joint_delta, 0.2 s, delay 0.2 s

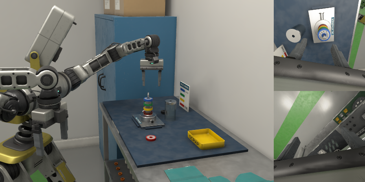R joints -9 121 26 116 -56 88 -145, 339 -319 1036, 0 0 -100, 0 100 0, 110. L joints 131 57 -110 87 -69 106 -44, 440 345 1075, 0 0 -100, -96 -30 0, 64. Torso joints 332. Base. Camera 874 -999 1440, -34 90 -28, 93 36 0

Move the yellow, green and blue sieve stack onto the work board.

R500501501499501501500500 L439562456627455387482500 T499 B500500500
